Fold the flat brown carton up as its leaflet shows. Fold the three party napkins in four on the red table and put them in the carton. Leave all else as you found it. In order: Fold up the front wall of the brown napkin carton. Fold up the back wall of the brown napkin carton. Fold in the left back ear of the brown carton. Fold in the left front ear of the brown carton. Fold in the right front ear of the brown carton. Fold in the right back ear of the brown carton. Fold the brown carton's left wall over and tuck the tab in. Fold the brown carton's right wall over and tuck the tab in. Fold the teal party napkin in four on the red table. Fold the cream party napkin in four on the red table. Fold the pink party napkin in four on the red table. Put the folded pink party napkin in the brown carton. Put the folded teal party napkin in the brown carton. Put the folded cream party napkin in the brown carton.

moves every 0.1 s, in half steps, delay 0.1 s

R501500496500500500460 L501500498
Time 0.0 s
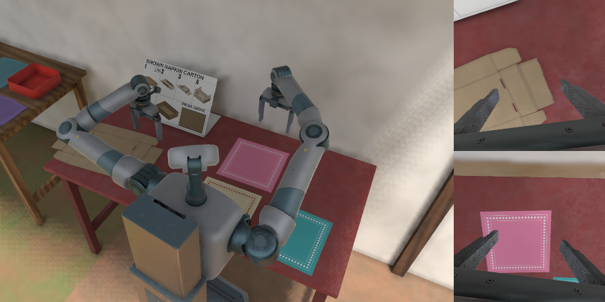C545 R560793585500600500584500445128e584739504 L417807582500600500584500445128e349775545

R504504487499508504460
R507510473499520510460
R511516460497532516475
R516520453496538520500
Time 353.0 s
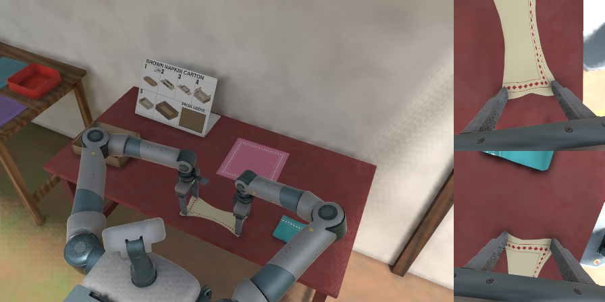C545 R524839482498600501464500407089e586754426 L469839506501600499459500409091e385758513

R518544489 L479542506
R518544489495500496500
R519544487 L479544506
hold
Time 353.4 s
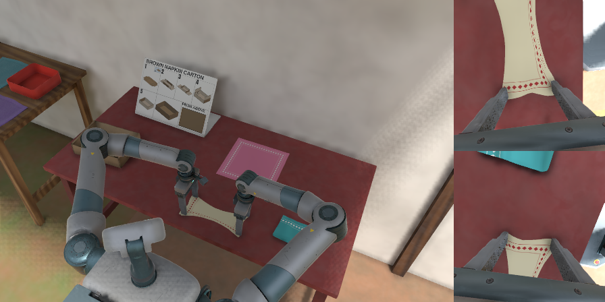C545 R524839482498600501464500407089e587754426 L468839506501600499459500409091e384758513

L479542506
R516544489
hold
L482544504
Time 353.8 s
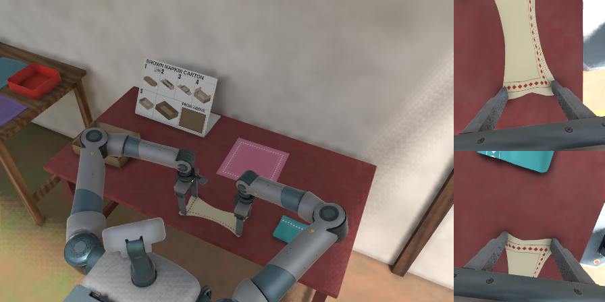C545 R525839482498600501464500407089e587754426 L468839506502600499459500409091e384758513

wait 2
R516544490495500496503 L484544503498498506503
R514544490
R514544490495500496505 L487542502498498506505
R511544491 L489542501
R509544492495500496504 L489544501498500506506
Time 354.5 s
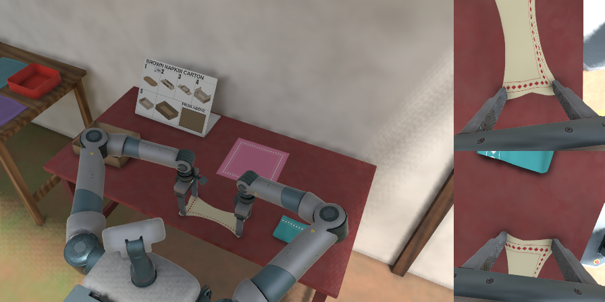C545 R525839482498600501463500407093e587754425 L467839506501600499460500409095e384758513

L492544499
R508544494495500496506
R506544494 L492542499
hold
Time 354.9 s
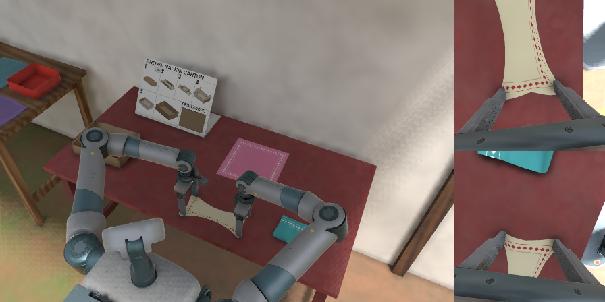C545 R525839482498600501463500407099e586754426 L467839506501600500460500409099e384758513

hold
R506542494
hold
hold
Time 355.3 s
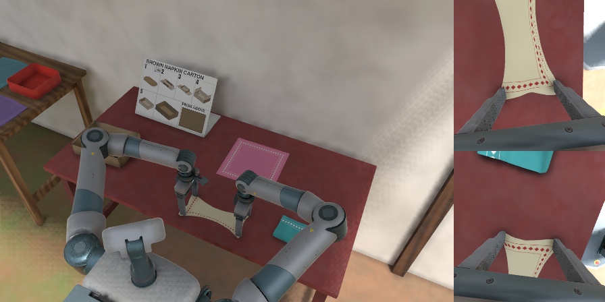C545 R525839482499600501463500407099e586754426 L467839506500600500460500409099e384758513

hold
R506540496496500499497 L494538498497500503497
R503534497 L497532497
R499530497496500499497 L501528498497500503497
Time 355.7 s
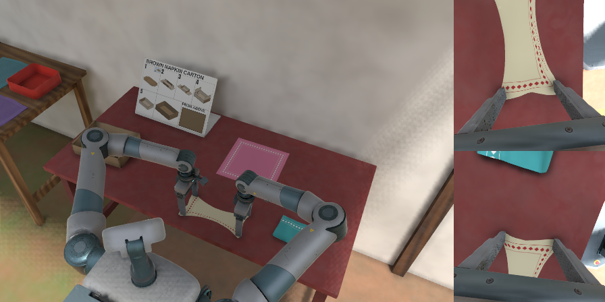C545 R525839482499600501463500407096e586754426 L468839506500600500459500409096e385758513

R497526497 L504526495
R494526498496500499497 L504524493497500501500
R492524499 L505524491
R490524499496498499497 L507524492497500501497
